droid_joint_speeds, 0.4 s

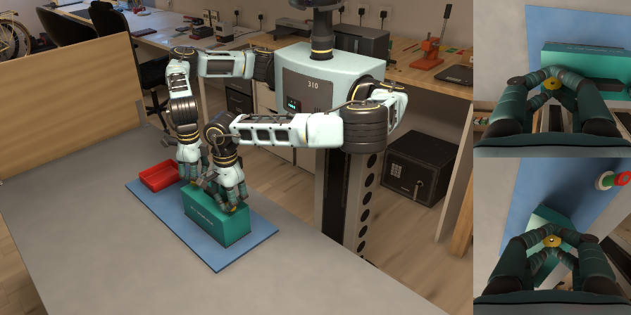R joints 104 27 -101 91 102 -85 -146, 488 -75 122, 0 0 -100, -88 -48 0, 0, tips 21 -2 128, 19 5 129, -19 2 128, -19 -3 128. L joints 107 27 -104 92 104 -83 157, 485 82 122, 0 0 -100, 8 -100 0, 0, tips 21 2 129, 19 -4 130, -19 -1 129, -19 4 129. Torso joints 669. Base. Camera 916 725 753, -49 -68 -53, -78 62 -8

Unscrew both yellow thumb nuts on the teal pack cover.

[-0.01, -0.01, -0.01, -0.01, 0.00, 0.01, 0.11, 0.80, 0.000, -0.068, 0.018, 0.000, 0.082, 0.029, 0.000, 0.083, 0.028, 0.000, -0.081, 0.028, -0.02, 0.00, 0.00, -0.01, -0.02, 0.00, -0.11, 0.80, 0.002, 0.087, 0.030, 0.000, -0.109, 0.049, 0.000, -0.110, 0.051, 0.000, 0.101, 0.047, 0.000, 0.000, 0.000, 0.000]
